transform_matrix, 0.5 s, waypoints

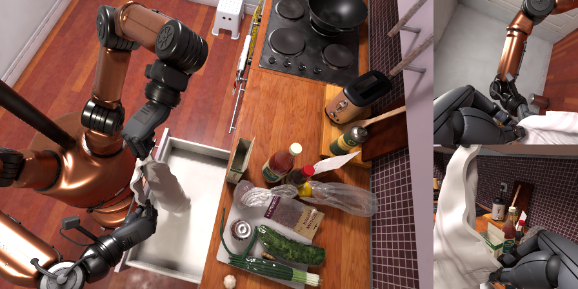R 409 184 1230, -59 34 -73, 39 92 12, 0, tips 13 34 106, 18 45 106, 3 41 107, -10 38 102. L 351 243 1372, 39 -23 -89, -23 91 -34, 0, tips 17 -32 105, 14 -44 106, 5 -38 53, -9 -36 47. Camera 549 261 1833, -29 24 -93, 52 85 6
right matrix: -0.708 0.386 -0.591 0.409 0.214 0.915 0.341 0.184 0.673 0.116 -0.731 1.230; gripper: 0.000; thumb: 0.013 0.034 0.106; index: 0.018 0.045 0.106; middle: 0.003 0.041 0.107; ring: -0.010 0.038 0.102
left matrix: -0.891 -0.234 0.389 0.351 -0.339 0.912 -0.229 0.243 -0.301 -0.336 -0.892 1.372; gripper: 0.000; thumb: 0.017 -0.032 0.105; index: 0.014 -0.044 0.106; middle: 0.005 -0.038 0.053; ring: -0.009 -0.036 0.047

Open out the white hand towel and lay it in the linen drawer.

right matrix: -0.755 0.491 -0.435 0.433 0.311 0.852 0.421 0.177 0.577 0.183 -0.796 1.253; thumb: 0.015 0.057 0.097; index: 0.016 0.032 0.101; middle: 0.004 0.033 0.102
left matrix: -0.738 -0.556 0.382 0.355 -0.641 0.754 -0.142 0.254 -0.209 -0.350 -0.913 1.373; thumb: 0.014 -0.051 0.097; index: 0.017 -0.025 0.097; ring: -0.009 -0.035 0.047
